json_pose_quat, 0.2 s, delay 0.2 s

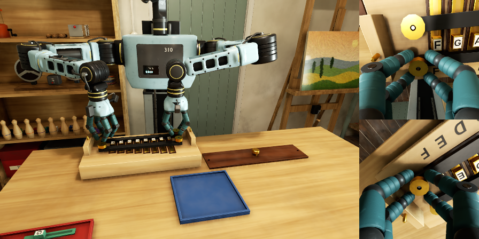R 396 -191 83, 0 0 -100, 44 90 0, 13, tips 19 -15 131, 19 15 131, -19 15 131, -19 -14 131. L 357 61 83, 0 0 -100, 4 -100 0, 14, tips 19 15 132, 19 -15 131, -19 -14 131, -19 15 131. Base. Camera 1083 46 442, -92 4 -40, 4 100 1
{"right": {"position": [0.396, -0.191, 0.083], "rotation": [0.000, -0.225, -0.974, -0.001], "gripper": 0.013, "thumb": [0.019, -0.015, 0.131], "index": [0.019, 0.015, 0.131], "middle": [-0.019, 0.015, 0.131], "ring": [-0.019, -0.014, 0.131]}, "left": {"position": [0.357, 0.061, 0.083], "rotation": [0.000, -1.000, -0.019, 0.002], "gripper": 0.014, "thumb": [0.019, 0.015, 0.132], "index": [0.019, -0.015, 0.131], "middle": [-0.019, -0.014, 0.131], "ring": [-0.019, 0.015, 0.131]}, "base": [0.000, 0.000, 0.000]}

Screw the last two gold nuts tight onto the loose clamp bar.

{"right": {"rotation": [0.002, 0.329, -0.944, 0.002], "middle": [-0.019, 0.014, 0.131], "ring": [-0.019, -0.015, 0.132]}, "left": {"rotation": [0.000, -0.833, -0.553, 0.002]}}
